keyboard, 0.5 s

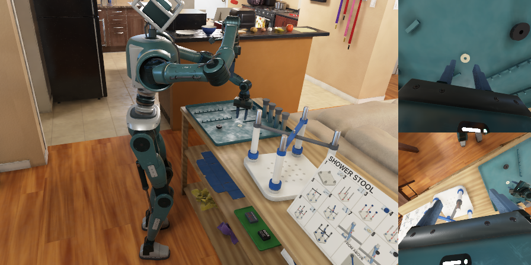R 152 431 1394, 0 100 0, -10 0 99, 110. L 297 841 1765, -2 100 0, -91 -2 41, 41. Base. Camera 909, 2 48 88, 100 -4 0

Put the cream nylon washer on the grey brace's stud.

L> d1 f2 s2
